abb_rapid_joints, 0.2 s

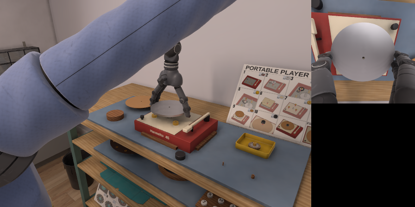R joints 126 29 -123 109 -65 26 77, 733 -126 118, -1 4 -100, 1 100 4, 152, tips 0 -95 175, 15 94 176, -15 93 176. Torso joints 568. Base. Camera 29 -657 506, 69 61 -39, 65 -76 -3
MoveAbsJ [126.0,29.0,-122.7,108.6,-65.2,25.8,77.3], vmax, fine, tool0;
g_MoveTo 152.3;
Set_thumb [0.0,-94.6,174.7];
Set_index [15.2,93.8,176.1];
Set_middle [-15.2,93.3,176.5];
Set_torso [567.6];
Set_base [0.0,0.0,0.0];

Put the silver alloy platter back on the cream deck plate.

MoveAbsJ [126.1,29.1,-122.6,108.7,-65.2,25.6,77.4], vmax, fine, tool0;
g_MoveTo 150.4;
Set_thumb [0.0,-70.0,182.6];
Set_index [15.2,76.1,182.1];
Set_middle [-15.2,74.7,182.9];
